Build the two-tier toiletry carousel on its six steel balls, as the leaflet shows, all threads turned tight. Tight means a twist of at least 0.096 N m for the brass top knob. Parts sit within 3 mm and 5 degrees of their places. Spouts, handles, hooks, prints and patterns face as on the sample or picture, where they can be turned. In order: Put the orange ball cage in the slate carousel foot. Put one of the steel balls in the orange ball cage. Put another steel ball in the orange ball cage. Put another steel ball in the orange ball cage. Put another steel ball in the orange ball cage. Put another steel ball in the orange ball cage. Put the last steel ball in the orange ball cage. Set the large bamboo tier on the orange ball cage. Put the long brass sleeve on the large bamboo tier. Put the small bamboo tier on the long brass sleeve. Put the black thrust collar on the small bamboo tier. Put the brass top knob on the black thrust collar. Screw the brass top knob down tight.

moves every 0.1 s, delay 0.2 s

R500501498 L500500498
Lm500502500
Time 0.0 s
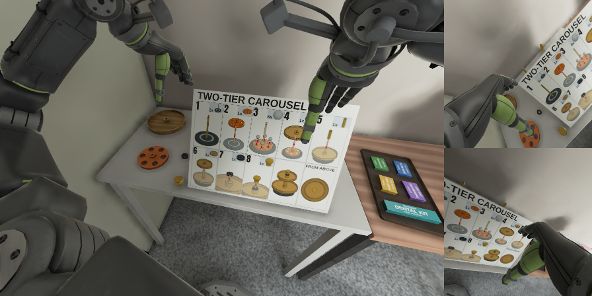C545 R542549318499600499548501588096t515488623i521606624m504606625r487607622l472604602e596519258 L469549352501600500452500412096t515512623i521394624m504394625r487393622l472396602e398546312

Li498500500m500519499r500511501l500502501
R501500499 Li496500500m500544485r500542494l502524507
L501501499i495500500m501555462r502564467l506554496
Lm502542456r503552448l507562468
Li498500500m502519468r502523455l504538454
Lm501504487r501503475l502512462
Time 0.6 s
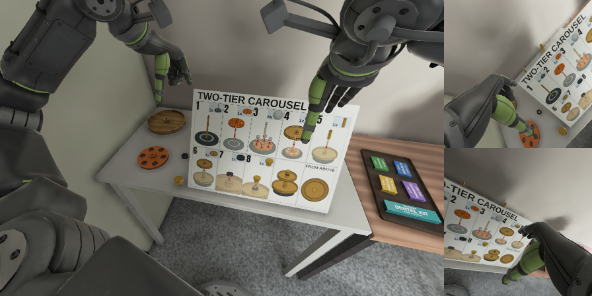C545 R542549318499600499548501588096t515488623i521606624m504606625r487607622l472604602e596519259 L469549352501600500452500412081t515512623i517394624m504438610r488436614l474422609e398546312

Lm501501494l500500484
Lt500499500i500501500m500500495r500500496l501500495
L503500493500502500500t500488501i500511501l500500498
L507501485499506500500t500486501i500512501m500500498
L512502475498511500500t500486499i499515495
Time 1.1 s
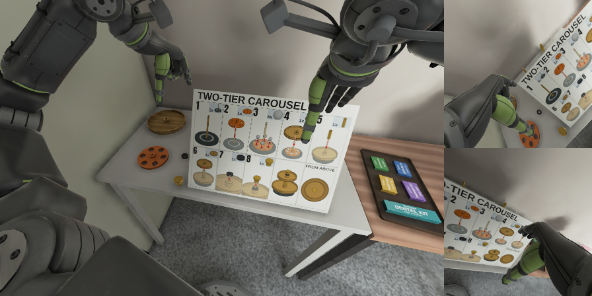C545 R542549318499600499548501588096t515488623i521606624m504606625r487607622l472604602e596519259 L469549352501600500452500412071t515512623i516395624m506456576r490460567l478462561e398546312

L516504467496515500500t500489493i500514488
L518504462496518499500t500487485i500514483
L519504460496518499500t500490485i501511488
L519505460495518500500t501489489i501505494
L519504460495518500500t501496495i501503499
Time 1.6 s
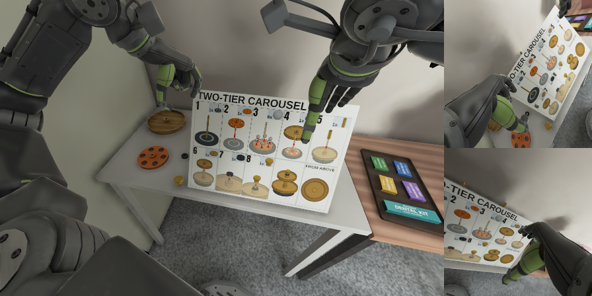C545 R542549318499600499548501588096t515488623i521606624m504606625r487607622l472604602e596519259 L476550337501600495431497427034t516488614i516421611m506456574r490460566l478461560e398546312

L519504461495518499500i500502500
L519504461495518499500t500499499i500501499
R500501498 L516504467496515500500t500494499i501506498m500500499r500500499l501499498
L512503475497512500500t500498500i500501500m499500500r500500501l501500500e508496506
L508502484498507500500t500495499i501506499m500500499r500500499l501500499
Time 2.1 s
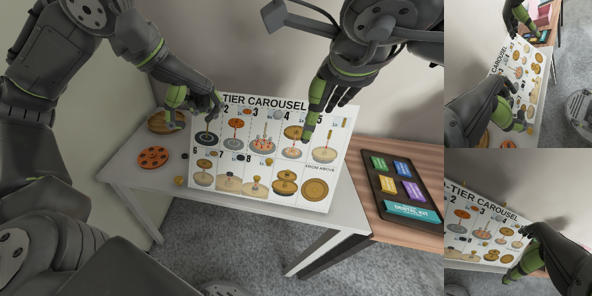C545 R542549318499600499548501588096t515488623i521606624m504606625r487607622l472604602e596519259 L486552316498599487411492455025t516481606i516426607m506456574r490460566l478461560e402545316

Lt500501500i499498501m500500501r500500501l500500501
hold
hold
hold
hold
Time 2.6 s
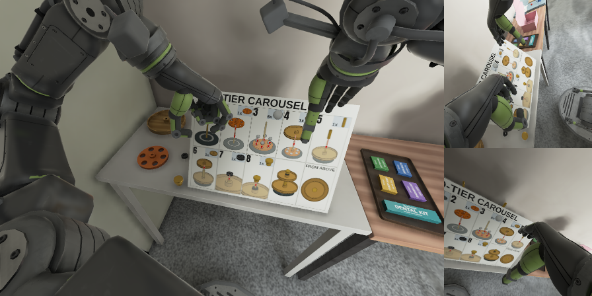C545 R542549318499600499548501588096t515488623i521606624m504606625r487607622l472604602e596519259 L489553311496599485408491462021t516478606i517428608m506456574r490460566l479461560e405544318

hold
L501501498
L501501497
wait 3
R500498499 L501499499
R500493499e499491500 L501493499e500492500
R501486498e500484500 L500486499e499484499
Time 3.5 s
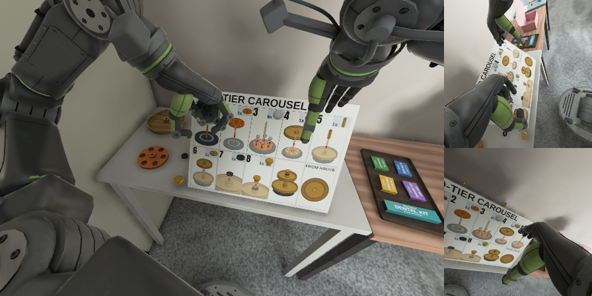C545 R542549318499600499548501588096t515488623i521606624m504606625r487607622l472604602e596519259 L489553310496599485408491462022t516479606i517427608m506456575r490460566l479461560e405544318

R501480498e500478500 L500480498e500479500
R501476498e499475500 L501476498e502477501
R500474498e498474500 L501474498e502476501
R500477498e498476500 L500477499e501477500
R500480498e499479500 L500480498e500479500
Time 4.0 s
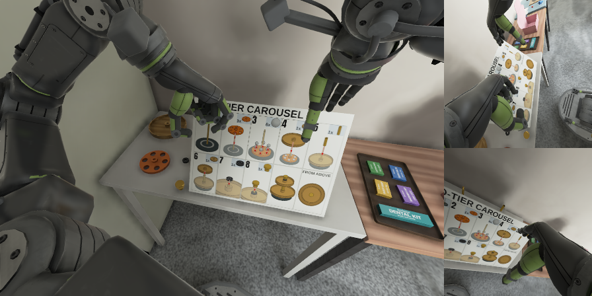C545 R542548318499600499548501588096t515488623i521606624m504606625r487607622l472604602e596518258 L489552310496599485408491462022t516479606i517427608m506456575r490460566l479461560e405544319

R500482499e499480500 L500481498e500480500
R500482499e499480500 L501482498e500481500
R501483498e500480500 L501483499e500482500
R501481498e500480500 L501481498e500481500
R501482498e500481500 L500482498e500481500
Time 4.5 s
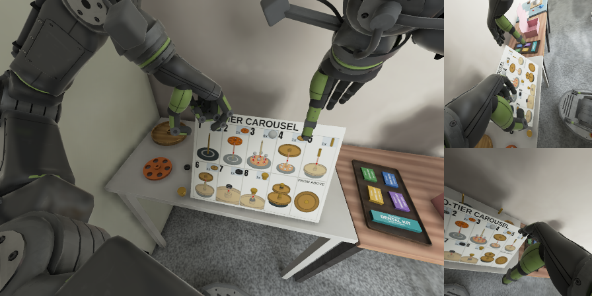C545 R542547318499600499548501588096t515488623i521606624m504606625r487607622l472604602e596518258 L489551310496599485408491462022t516479606i517427608m506456575r490460566l479461560e405543318

R500483498e499481501 L500483498e500482500
R500488498e501483501 L500488498e497483499
R500494498e501489501 L501494498e497489498
Le499497500
hold
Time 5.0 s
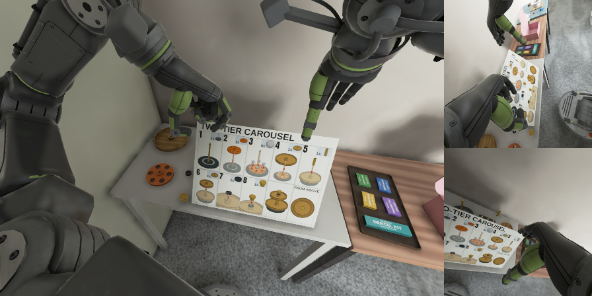C545 R542548318499600499548501588096t515488623i521606624m504606625r487607622l472604602e596518258 L489552310496599485408491462022t516479606i517427608m506456575r490460566l479461560e405544318

hold
hold
L500500499
R501501499 B504502498
B511505493
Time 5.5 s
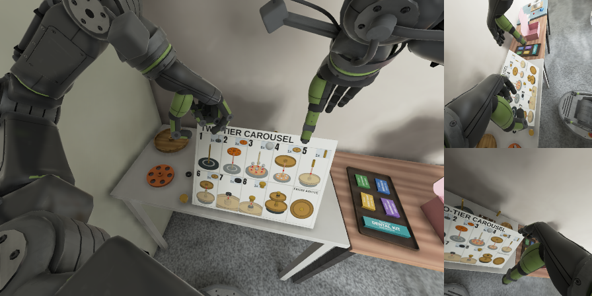C545 R542549317499600499548501588096t515488623i521606624m504606625r487607622l472604602e596519258 L489553310496599485408491462022t516479606i517427608m506456575r490460566l479461560e404544318

B521510486
R501502503 B530514480
B539517475
B546520471
B550522468
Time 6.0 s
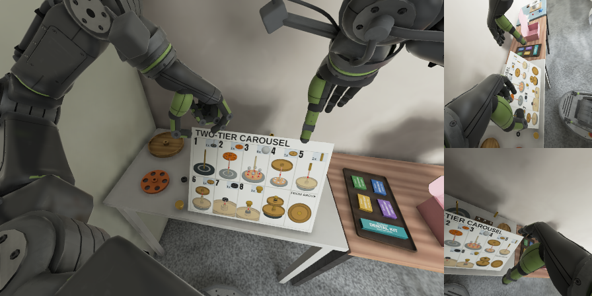C544 R542548318499600500548500588096t515488623i521606624m504606625r487607622l472604602e596519261 L489553311496599485408491462022t516479606i517427608m506456575r490460566l479461560e404544320

B553524466
B555524465
B555524465
B553523466
B549522468
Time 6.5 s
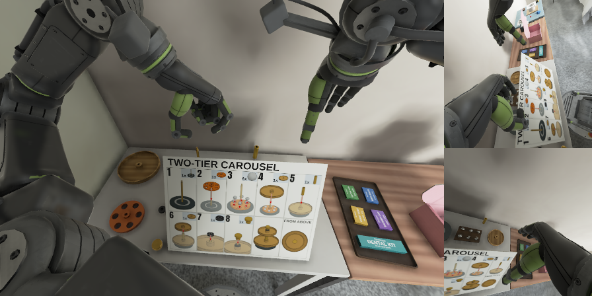C545 R542549318499600499548501588096t515488623i521606624m504606625r487607622l472604602e596519258 L489553310496599485408491462022t516479606i517427608m506456575r490460566l479461560e405544318

B544520471
B538517476
L500500496 B530513481
B521510486
B511505492
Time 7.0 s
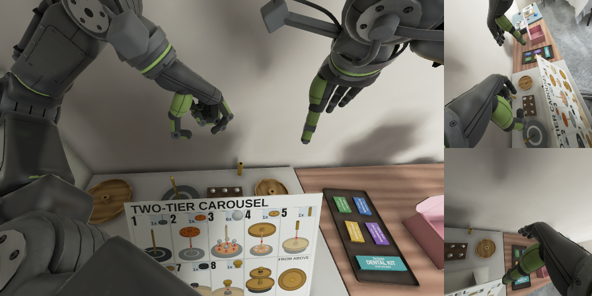C545 R542549317499600499548501588096t515488623i521606624m504606625r487607622l472604602e596518257 L489553309496599485408491462022t516479606i517427608m506456575r490460566l479461560e404544316

hold
hold
hold
hold
hold
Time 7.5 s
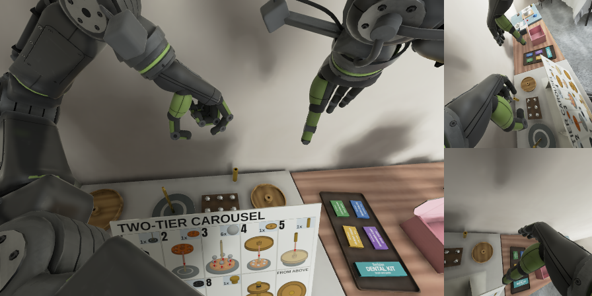C545 R542548317499600500548501588096t515488623i521606624m504606625r487607622l472604602e596518258 L489553309496599485408491462022t516479606i517427608m506456575r490460566l479461560e404544317

hold
hold
hold
hold
hold
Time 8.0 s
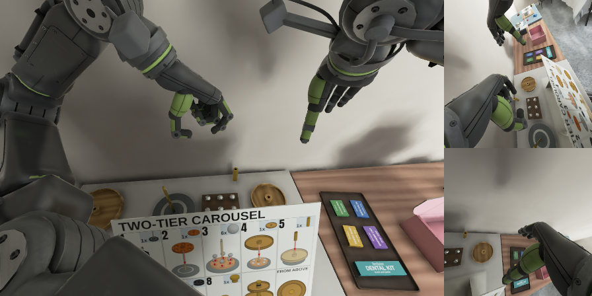C545 R542549318499600499548501588096t515488623i521606624m504606625r487607622l472604602e596519258 L489553310496599485408491462022t516479606i517427608m506456575r490460566l479461560e404544317

L492510498498504501500
L483521498496508501500
L473531497493511502500
L465538495492514503500
L462540495492516502500
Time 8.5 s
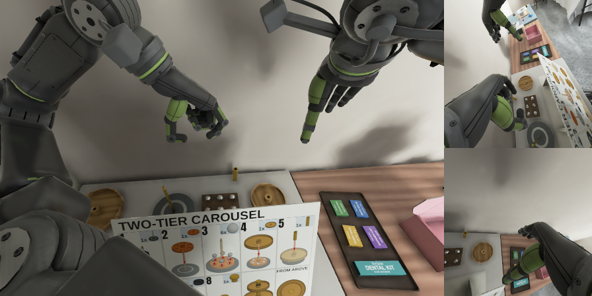C545 R542549318499600499548501588096t515488623i521606624m504606625r487607622l472604602e596519258 L486556310495598483407489466022t516479606i517427608m506456575r490460566l479461560e400547315

L461540495491517502500
L460539495492516502500
L460537496492515500500
L458536496493514498500
L455535495493513496500e487493467
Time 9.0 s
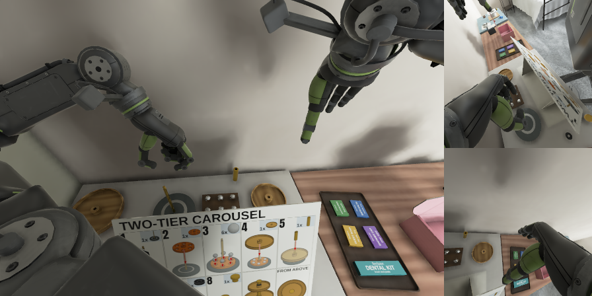C545 R542549318499600499548501588096t515488623i521606624m504606625r487607622l472604602e596519258 L464578308483594470402482498022t516479606i517427608m506456575r490460566l479461560e384550294

L454533495494512496500e490496472
L455532494494512496500
L456533491494512496500
L458535488494513496500
L460536484495515496500
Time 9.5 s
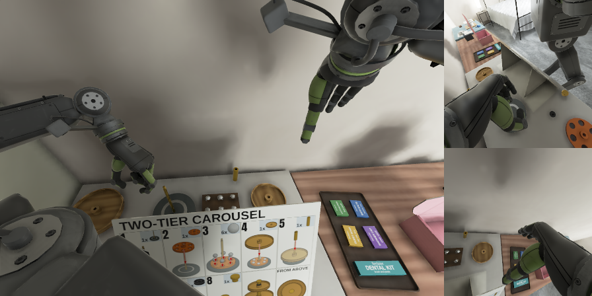C545 R542549318499600499548501588096t515488623i521606624m504606625r487607622l472604602e596519259 L440596306482590462403490523022t516479606i517427608m506456575r490460566l479461560e377547277

L463537480497516496500
L467538475499517496500
L470538472499518496500
L472537470499518497500
L474538468499517497500
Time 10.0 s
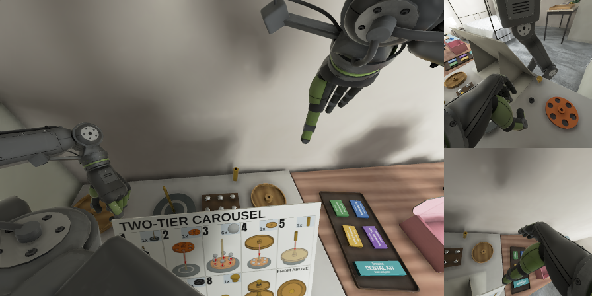C545 R542549318499600499548501588096t515488623i521606624m504606625r487607622l472604602e597519258 L419616296478589460413500549022t516479606i517427608m506456575r490460566l479461560e376544273

L477538466501515497500e499499496
L478538464503513497500
L480536462506511498500
L482534462507509499500
L487528468506507499500
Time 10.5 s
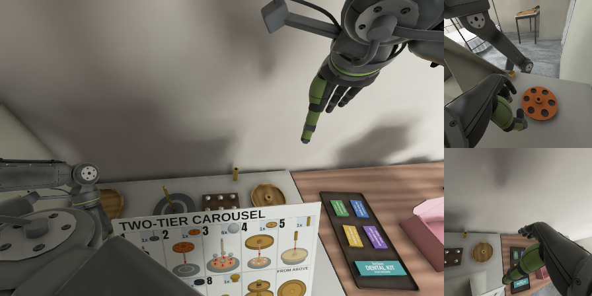C545 R543549318499600499548501588096t515488623i521606624m504606625r487607622l472604602e597519258 L404637280472590467431505572022t516479606i517427608m506456575r490460566l479461560e376543273

L492519478504505499500
L496510488
hold
hold
hold
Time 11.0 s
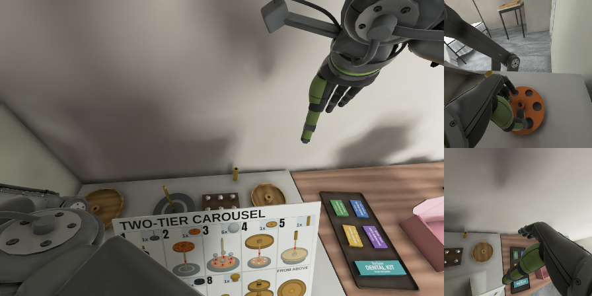C545 R542549318499600499548501588096t515488623i521606624m504606625r487607622l472604602e597519259 L398650266470593478440499580022t516479606i517427608m506456575r490460566l479461560e377542273

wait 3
L500501500
hold
hold
L501501499
hold
L501504499
L502510499
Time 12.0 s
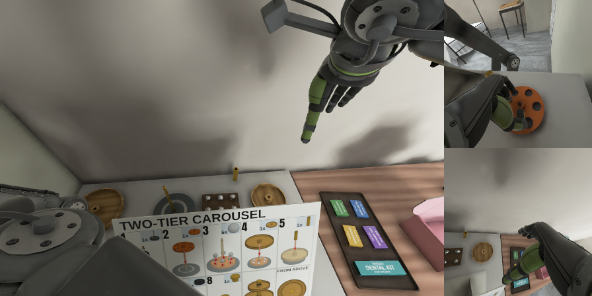C545 R542549318499600499548501588096t515488623i521606624m504606625r487607622l472604602e597519259 L398650266470593478439499580022t516479606i517427608m506456575r490460566l479461560e377542273

L502514499500500499500t501495500i501505500
L501514500
L500511500i501505500
L500506499i500505500
L501503498t500499500i500505500e501499503
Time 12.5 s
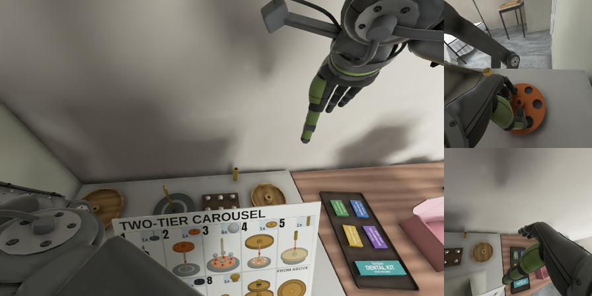C545 R542549318499600499548501588096t515488623i521606624m504606625r487607622l472604602e596519259 L398654266471593478440500580019t517477606i517430608m506456575r490460566l479461560e377545277

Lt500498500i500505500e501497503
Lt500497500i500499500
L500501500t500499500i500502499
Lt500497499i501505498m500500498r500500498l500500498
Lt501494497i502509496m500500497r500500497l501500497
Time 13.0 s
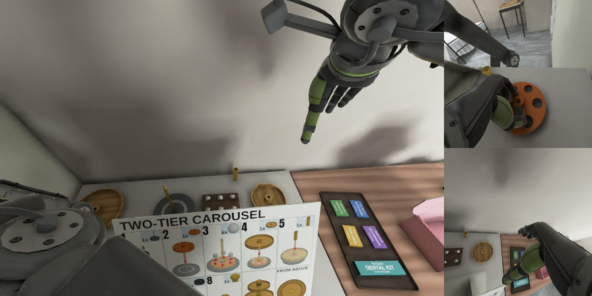C545 R542549318499600499548501588096t515488623i521606624m504606625r487607622l472604602e597519259 L398657266471593478439500580012t517473606i517436608m506456575r490460566l479461560e378546280

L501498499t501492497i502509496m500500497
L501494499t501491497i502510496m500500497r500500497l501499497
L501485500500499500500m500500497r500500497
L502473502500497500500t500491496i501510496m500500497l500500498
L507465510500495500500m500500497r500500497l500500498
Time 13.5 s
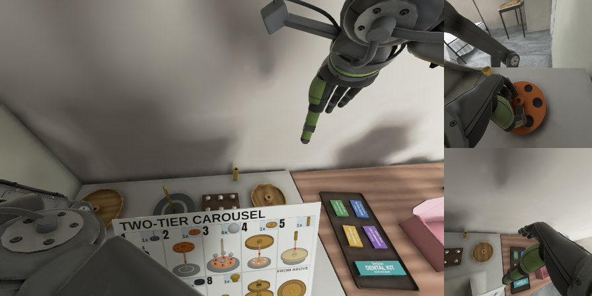C545 R542549318499600499548501588096t515488623i521606624m504606625r487607622l472604602e597519258 L398656266471593478440500580011t518472607i518437608m506456571r490460563l479461557e378545278

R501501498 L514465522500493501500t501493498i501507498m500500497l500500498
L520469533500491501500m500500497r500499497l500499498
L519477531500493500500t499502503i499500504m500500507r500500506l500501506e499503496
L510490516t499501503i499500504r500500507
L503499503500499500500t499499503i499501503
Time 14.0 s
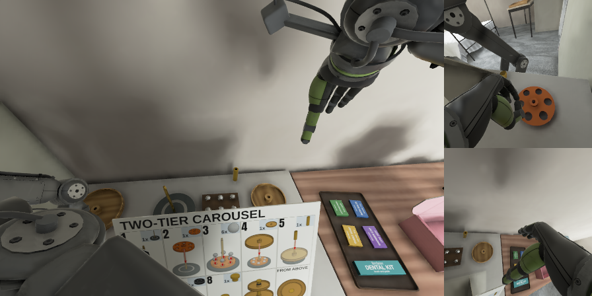C545 R543549318499600499548501588096t515488623i521606624m504606625r487607622l472604602e597519259 L403638276473593476432499573000t519462603i520448604m506456566r490460559l479460553e377538269

Lt500496501i500502500
L500501498t500501500i500497500
L497505493t499514500i498483500
L493512487t499518500i498480500
L489517482500499500500t499514501
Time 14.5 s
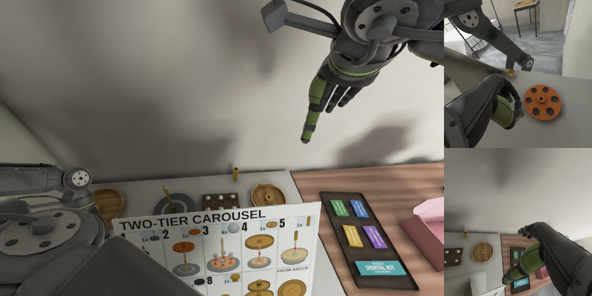C545 R543549318499600499548501588096t515488623i521606624m504606625r487607622l472604602e597519259 L406635279474593475430500571000t518461607i519447608m506457574r490460566l478461560e376539269

L487519479t500507500i499493499
L487519478500499500500
L487520478
L490519482500499500500
L494517489
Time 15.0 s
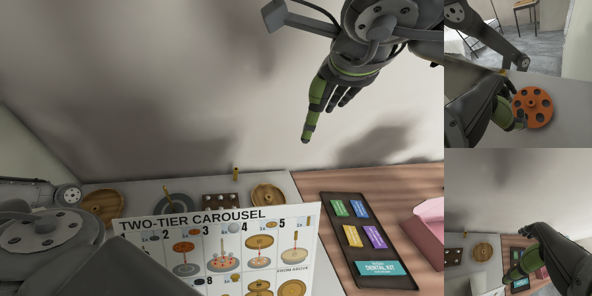C545 R542549318499600499548501588096t515488623i521606624m504606625r487607622l472604602e597519259 L401643271474593474429500570022t517478607i517428608m506456574r490460566l478461560e376539269

L498515494
L499513498
L500509499
hold
hold
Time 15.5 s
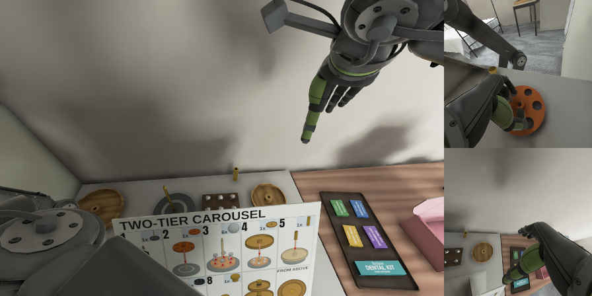C545 R542549318499600499548501588096t515488623i521606624m504606625r487607622l472604602e597519259 L397653265475593474428500569022t517479607i517427607m506456574r490460566l478461560e377542273

hold
L501501499
L501502499
L501504500500500501500
L501505500
L501506500
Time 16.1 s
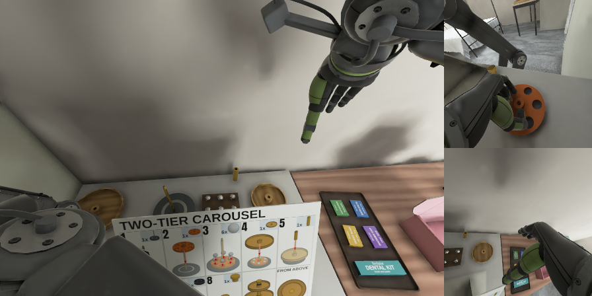C545 R543549318499600499548501588096t515488623i521606624m504606625r487607622l472604602e597519259 L397654265475593474428500569022t517479607i517427607m506456574r490460566l478461560e377543274

L500506499
L500505499
L500503499
L501503499
L501503499e501500503
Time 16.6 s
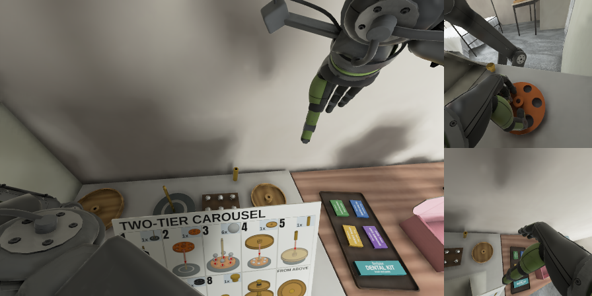C545 R543549318499600499548501588096t515488623i521606624m504606625r487607622l472604602e597519259 L397656265474593474428500569022t517479607i517427607m506456574r490460566l478461560e377545277

L501503500e501497504
L501501499e499498497
Lt499500500
L500501499
hold
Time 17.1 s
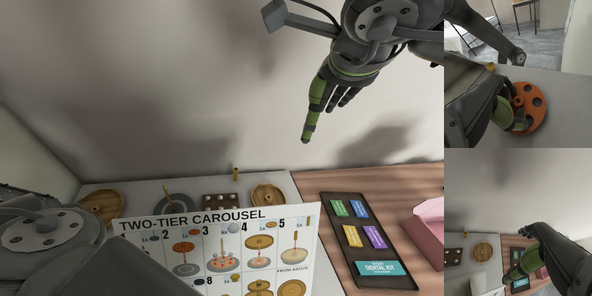C545 R542549318499600499548501588096t515488623i521606624m504606625r487607622l472604602e596519259 L397657265474593474428499569022t517479607i517427607m506456574r490460566l478461560e377545278

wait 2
Lt500495500i500504500
L500500499t501495500
Li501505500
Li500505500
Lt500499500i500504500
Lt500499500i501504500
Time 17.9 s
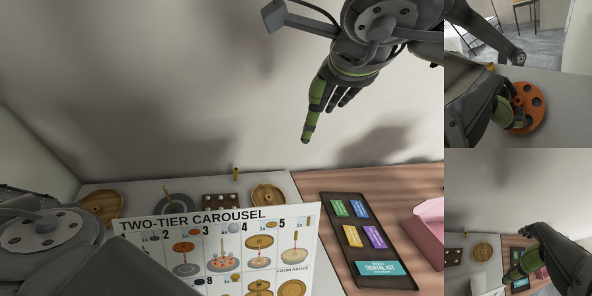C545 R542549318499600499548501588096t515488623i521606624m504606625r487607622l472604602e597519259 L397657265474593474428499569016t517475606i517431607m506456574r490460566l478461560e377545277

Lt500497500i500505500
Lt500496500i500500501
Lt500499499i500501499
Lt500495498i501505497m500500498r500500498l501500498
Lt501492496i502510495m500500497r500500497l501500497
L500496499t501490496i502510495m500500497
L500490499t501489496i502511495m500500497r500500497l501500497
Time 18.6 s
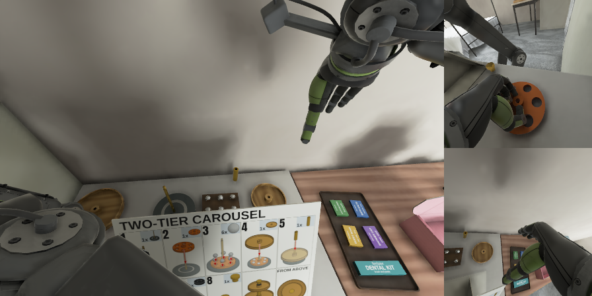C545 R543549318499600499548501588096t515488623i521606624m504606625r487607622l472604602e597519259 L397657265474593474428499569011t517472606i518436607m506456573r490460565l479461559e377545277

L501480500500499499500m500500497r500500497
L503471503500498499500m500500497l501500498
L509465513500497500500m500500497r500500497l500500498
L516463525500496501500
L520465533500496501500m500500497r500499497l500500498
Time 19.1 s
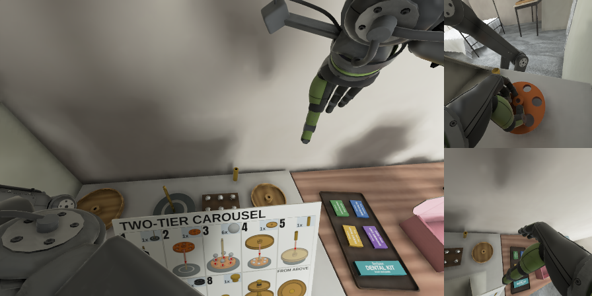C545 R543549318499600499548501588096t515488623i521606624m504606625r487607622l472604602e597519258 L397648266475593473427500568010t518471607i518436608m506456569r490460561l480461555e377539270

L523468537500495500500
L525470539500492500500m500500497l500499498
L525471538500488500500m500499498r499499498
L525470537500486500500e499508504
L526470536500485500500
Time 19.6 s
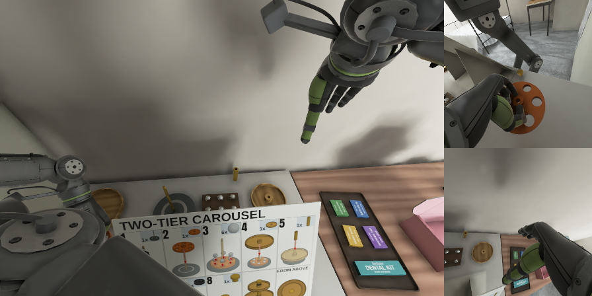C545 R542549318499600499548501588096t515488623i521606624m504606625r487607622l472604602e597519259 L408629283477593471421500561010t518471607i518436608m506456565r491459558l479461553e377536267

L528472535500485500500i502512495m500499499r500498499l500499499
L531473534500485499500
L535474531500484499500
L538476528500484500500
L542478526501485500500
